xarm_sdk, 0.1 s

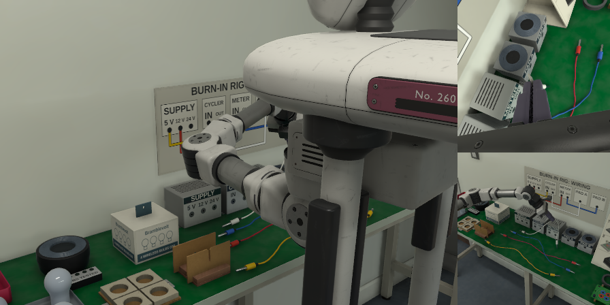R 726 -529 221, 27 -59 -76, -91 -41 -1, 2. Base. Camera -193 637 637, 69 -67 -29, -70 -72 0
arm.set_servo_cartesian([725.8, -528.7, 221.2, -179.5, -40.4, -66.1])
arm.set_gripper_position(14)
base.move(0.0, 0.0, 0.0)

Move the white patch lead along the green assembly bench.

arm.set_servo_cartesian([717.0, -528.4, 219.2, -179.5, -40.4, -66.1])
arm.set_gripper_position(0)
